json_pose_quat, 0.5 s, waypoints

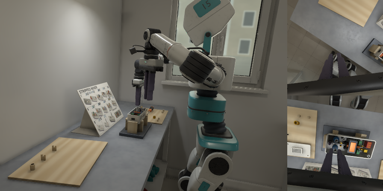R 461 -106 168, 0 1 -100, 4 100 1, 16. L 318 320 308, 1 0 -100, 65 -76 0, 15. Base. Camera 167 1175 486, 19 -96 -20, -98 -21 6
{"right": {"position": [0.461, -0.106, 0.168], "rotation": [0.001, 0.022, 1.000, 0.003], "gripper": 0.016}, "left": {"position": [0.318, 0.320, 0.308], "rotation": [0.000, 0.938, 0.347, 0.003], "gripper": 0.015}, "base": [0.000, 0.000, 0.000]}

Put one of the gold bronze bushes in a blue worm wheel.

{"right": {"position": [0.443, -0.149, 0.169], "rotation": [-0.002, 0.076, 0.997, 0.000], "gripper": 0.036}}
